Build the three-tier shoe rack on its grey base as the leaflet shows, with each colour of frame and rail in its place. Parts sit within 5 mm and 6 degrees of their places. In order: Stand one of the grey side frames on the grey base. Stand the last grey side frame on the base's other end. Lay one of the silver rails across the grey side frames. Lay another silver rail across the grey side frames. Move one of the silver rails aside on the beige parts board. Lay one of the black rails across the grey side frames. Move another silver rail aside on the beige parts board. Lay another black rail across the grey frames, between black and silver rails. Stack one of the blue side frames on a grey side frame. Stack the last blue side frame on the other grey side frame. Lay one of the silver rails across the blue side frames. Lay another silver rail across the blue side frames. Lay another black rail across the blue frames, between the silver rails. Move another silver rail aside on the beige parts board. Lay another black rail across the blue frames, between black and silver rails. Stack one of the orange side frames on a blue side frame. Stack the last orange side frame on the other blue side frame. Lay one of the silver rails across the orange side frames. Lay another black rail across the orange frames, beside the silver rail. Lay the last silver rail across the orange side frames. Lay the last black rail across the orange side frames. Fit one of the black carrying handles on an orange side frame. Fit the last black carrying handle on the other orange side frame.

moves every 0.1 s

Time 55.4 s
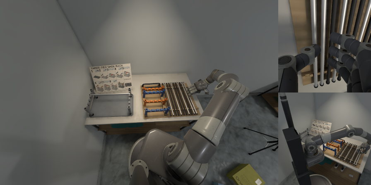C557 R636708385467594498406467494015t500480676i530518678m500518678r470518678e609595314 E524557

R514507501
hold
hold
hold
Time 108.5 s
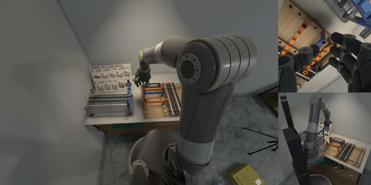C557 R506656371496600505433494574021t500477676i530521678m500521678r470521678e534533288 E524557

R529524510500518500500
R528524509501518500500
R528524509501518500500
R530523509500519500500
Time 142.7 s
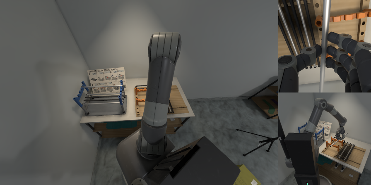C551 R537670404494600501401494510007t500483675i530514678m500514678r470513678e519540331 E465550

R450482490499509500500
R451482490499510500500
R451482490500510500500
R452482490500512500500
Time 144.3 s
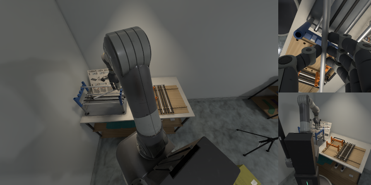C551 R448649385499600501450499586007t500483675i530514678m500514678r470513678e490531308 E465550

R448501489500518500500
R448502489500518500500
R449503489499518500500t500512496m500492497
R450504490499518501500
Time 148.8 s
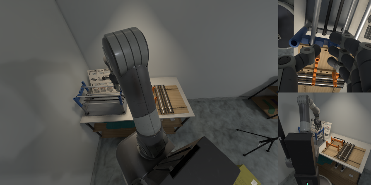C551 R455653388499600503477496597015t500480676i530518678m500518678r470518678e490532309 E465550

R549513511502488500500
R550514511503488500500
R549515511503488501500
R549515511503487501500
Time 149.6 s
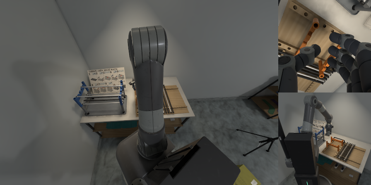C551 R496665397493599509443489581015t500480676i530518678m500518678r470518678e504532317 E465550

R549518511503485502500
R548518510502485502500
R548519511502485502500
R548520511503485502500e529514522
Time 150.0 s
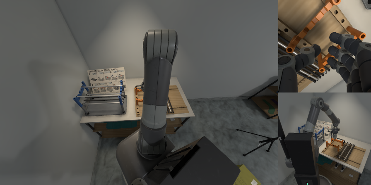C551 R517674402488599510426485566015t500480676i530518678m500518678r470518678e516537327 E465550

R548521511503485503500e532516522
R547521510502485503500
R547522510502484503500
R547523511502484503500
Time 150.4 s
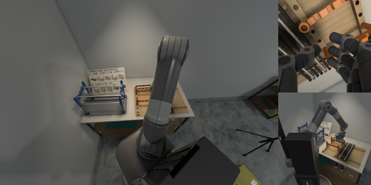C551 R540684408480598509412478543015t500480676i530518678m500518678r470518678e531546336 E465550

R547524510502485503500
R546524511502485503500
R545525510502485502500
R545526510501485502500
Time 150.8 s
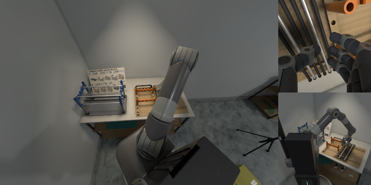C551 R560695412474596505406474521015t500480676i530518678m500518678r470518678e548560344 E465550

R544526511501485503500
R544526510501485503500
R541525509501486503500
R531521508501489502500
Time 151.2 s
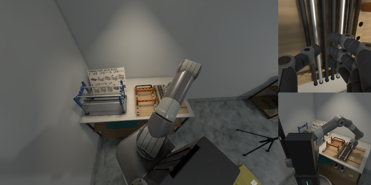C551 R579706417468595499405468499015t500480676i530518678m500518678r470518678e563580350 E465550

R522516505500492501500
R511508503
R504502501
hold
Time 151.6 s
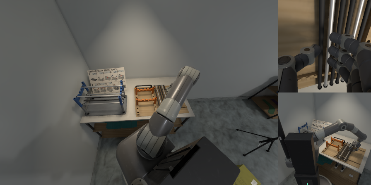C551 R585711418467594496406467492015t500480676i530518678m500518678r470518678e566589351 E465550

hold
R499507500
R498514501
R497517501
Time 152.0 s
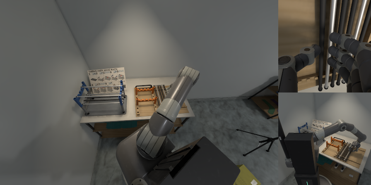C551 R585714419468595497406467492015t500480676i530518678m500518678r470518678e567590352 E465550

R498516500
R500515500
R500514500t500503500i500496500m500496500r500495500
R500510499t500504500m500495500
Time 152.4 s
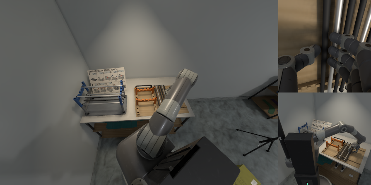C551 R585721419468595497406467492014t500480676i530517678m500517678r470517678e567595353 E465550

R499505499i500496500r500495500
Rt500499500i500496500m500501500r500502500
Rt500504498i500499499m500498499r500498499
Rt500509496i500497498m500496498r500495498
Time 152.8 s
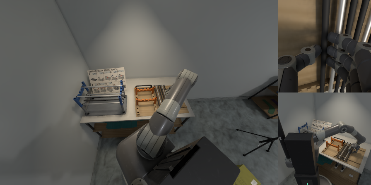C551 R585721419468595497406467492009t500482675i530514678m500514678r470514678e568596353 E465550

Rt500514495i500495498m500493498r500492498
R500500500t500513495i500494498
R500490500
R499478500r500493497
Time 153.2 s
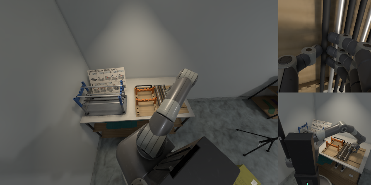C551 R585719418468595497406468492007t500483675i530514677m500514678r470513678e567594353 E465550

R497465499
R492459499e489468493
R481458498500501500500e483462493
R470460497500503500500
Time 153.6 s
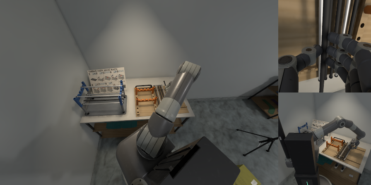C551 R579701418468595498405468493007t500483675i530514678m500514678r470513678e563580350 E465550

R462463496500504499500
R458466495499504499500
R456469495499504500500
R456471495499504500500
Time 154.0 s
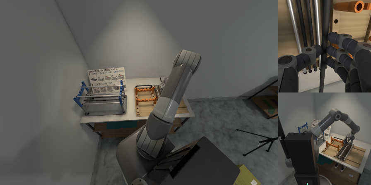C551 R560687416469595500405469500007t500483675i530514678m500514678r470513678e552562345 E465550

R455473495499504500500
R454473495500505499500
R454474495500506499500
R454474495499507499500
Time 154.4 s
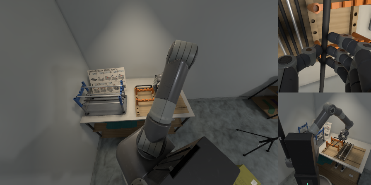C551 R540675413471596503405471508007t500483675i530514678m500514678r470513678e539549338 E465550

R454475495499508499500
R453475495499509499500
R453475495499510498500
R453476495499511498500
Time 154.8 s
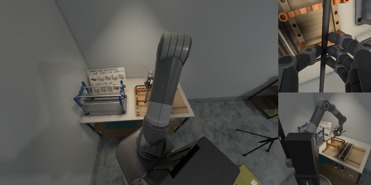C551 R520664411475597506406474522007t500483675i530514678m500514678r470513678e527540330 E465550

R452477495499512498500
R452477495499513498500
R451478494498515498500
R451479494498516497500
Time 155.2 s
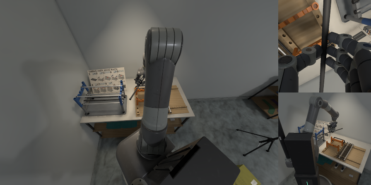C551 R498655409480598509412478543007t500483675i530514678m500514678r470513678e515534321 E465550

R450482495498516497500
R449485495498517497500
R449489495498517497500
R447491494498517498500
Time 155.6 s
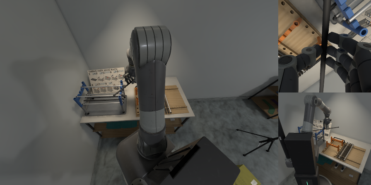C551 R476649406488599511425484564007t500483675i530514678m500514678r470513678e505532315 E465550

R447493494497518498500
R447495495497518498500
R447498495497518498500
R447500495497518498500
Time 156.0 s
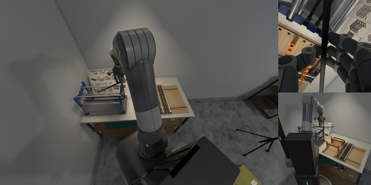C551 R453647404494599508445490583007t500483675i530514678m500514678r470513678e495534317 E465550

R447501495497518498500
R447503494497517499500
R447504494497517499500
R448504495497518499500
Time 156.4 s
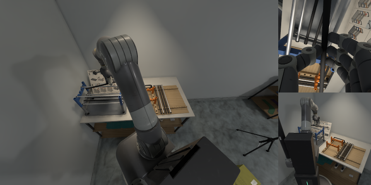C551 R429648401499600504470495595007t500483675i530514678m500514678r470513678e481540321 E465550

R449505495497517500500
R452506495497516500500
R462505496498513500500
R473504498498509500500
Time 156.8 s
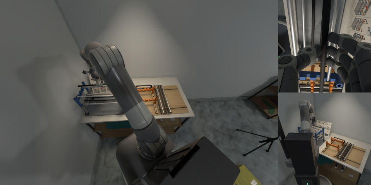C551 R411651399501600500492500600007t500483675i530514678m500514678r470513678e469548325 E465550

R486502499499504501500
R496501499500501501500
hold
hold
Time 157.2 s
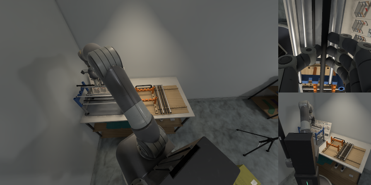C551 R408651399500600500494500600007t500483675i530514678m500514678r470513678e466550325 E465550

R500499501
hold
R501505499
R501516497500501500500
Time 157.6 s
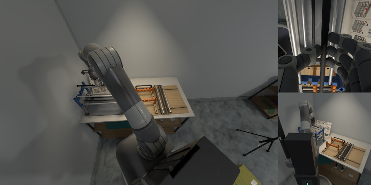C551 R408653398500600500494500600007t500483675i530514678m500514678r470513678e466550326 E465550

R500523496
R500523497
R500521498
R501519499
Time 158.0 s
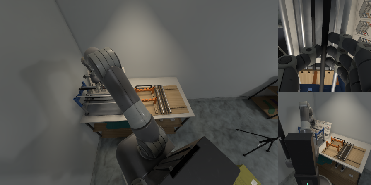C551 R408663397500600500495500600007t500483675i530514678m500514678r470513678e465552327 E465550

R500514500
R500506500
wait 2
Rm500493497
Rt500506498i500497499m500496499r500497499
Rt500501500i500499500m500500501r500499500
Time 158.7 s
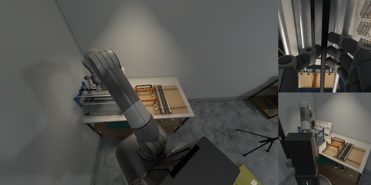C551 R408665397500600500495500600007t500483675i530514677m500514678r470514678e464553328 E465550

Rt500498500i500502500m500502500r500502500
Rt500497500i500503500m500503500r500503500
hold
hold
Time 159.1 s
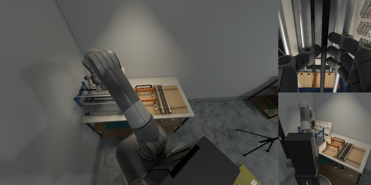C551 R408665397500600500495500600012t500480675i530516678m500516678r470516678e464553328 E465550

hold
Rt500501500
R500494500i500501500m500502500
R500483500i500502500r500502500
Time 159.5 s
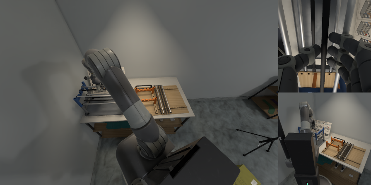C551 R409664397500600500495500600013t500480675i530517678m500517678r470517678e464553327 E465550

R504473501t500499500m500502500r500502500
R511467501500499500500r500502500
R523470503500498500500t500499500r500501500
R539478505500497500500
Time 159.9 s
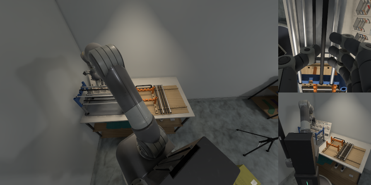C551 R414652398500600500493499600016t500480675i530518678m500518678r470519678e470547324 E465550

R549488505500496500500
R553495506501496500500
R553501506501495499500m500499500
R552505506501493499500
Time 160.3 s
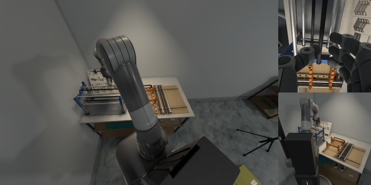C551 R433649400499600502488498599016t500480675i530518678m500519678r470519678e481540321 E465550

R552508506501491500500
R553510505502490500500
R553512505502489500500
R551513506502488500500
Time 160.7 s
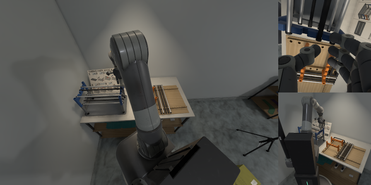C551 R459653403498600505471495596015t500480675i530518678m500518678r470519678e491536320 E465550

R551515506503487501500
R551515505503486501500
R551516505503486501500
R551517506503486501500
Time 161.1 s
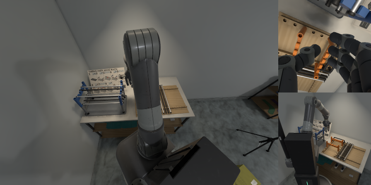C551 R479659406496600508454491589015t500480675i530518678m500518678r470519678e500535321 E465550

R551518506502485501500
R550518505502485501500
R550519505503485502500
R550519506503484502500
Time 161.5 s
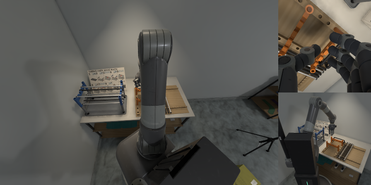C551 R504668409491599510434486573015t500480675i530518678m500518678r470519678e511536326 E465550

R551520505503484502500
R550520506502484503500
R549521506502484503500
R549522505502484503500
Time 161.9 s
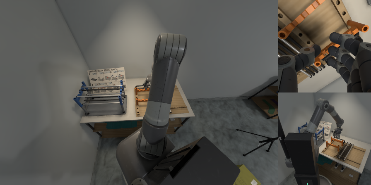C551 R526677411484598510418481554015t500480675i530518678m500518678r470519678e526542333 E465550

R549523505502484503500
R548523505502484503500
R548524506502484503500
R547526506502484503500
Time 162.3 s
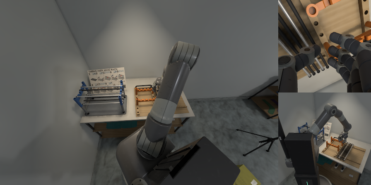C551 R544686413478597508409477535015t500480675i530518678m500518678r470519678e544553339 E465550

R546527505502484503500
R546529505501483503500
R544530505501484503500
R541531505501485503500
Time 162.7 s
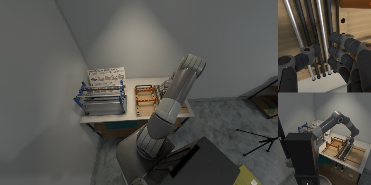C551 R567700416471596502405470508015t500480675i530518678m500518678r470519678e561570345 E465550

R535528504501487502500
R526523503500490502500
R515515502500493501500
R506506501
